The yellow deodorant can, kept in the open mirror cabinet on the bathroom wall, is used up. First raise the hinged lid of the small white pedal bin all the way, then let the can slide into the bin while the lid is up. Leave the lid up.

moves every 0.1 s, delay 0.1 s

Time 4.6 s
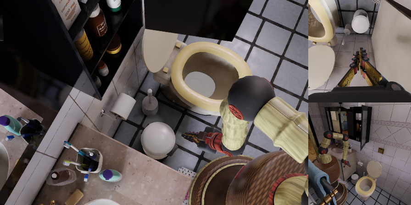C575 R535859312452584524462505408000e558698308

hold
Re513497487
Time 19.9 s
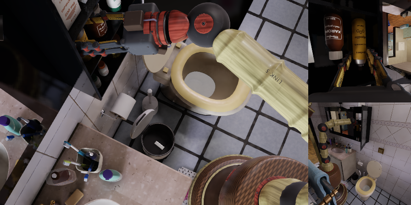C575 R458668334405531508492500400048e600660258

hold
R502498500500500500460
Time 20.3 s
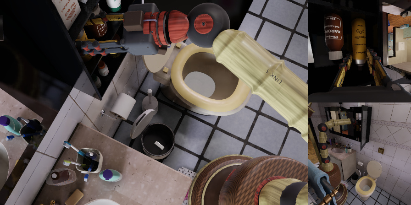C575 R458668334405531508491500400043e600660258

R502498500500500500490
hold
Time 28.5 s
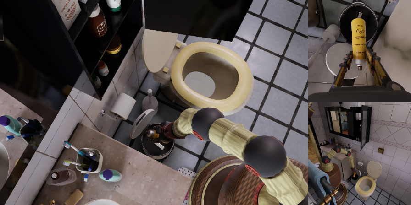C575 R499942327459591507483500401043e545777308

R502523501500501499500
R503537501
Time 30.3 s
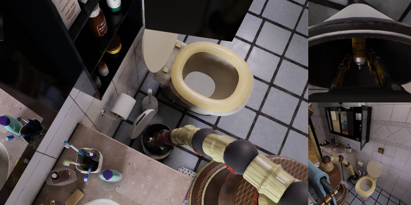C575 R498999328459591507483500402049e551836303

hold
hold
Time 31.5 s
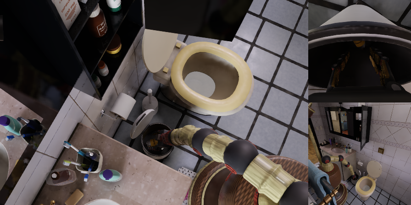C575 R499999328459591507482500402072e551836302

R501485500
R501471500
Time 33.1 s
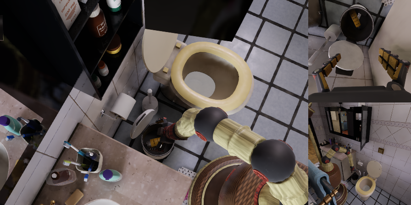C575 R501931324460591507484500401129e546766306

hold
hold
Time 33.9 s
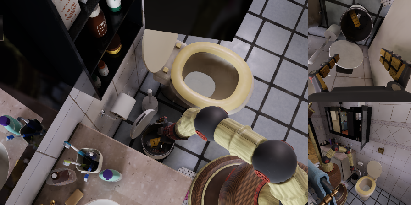C575 R502930324460591507484500401132e546764306

hold
hold
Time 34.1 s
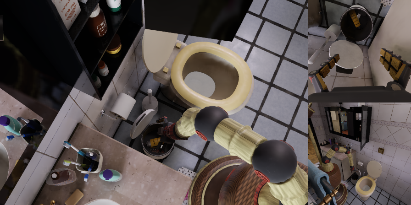C575 R502930324460591507484500401132e546764306

done
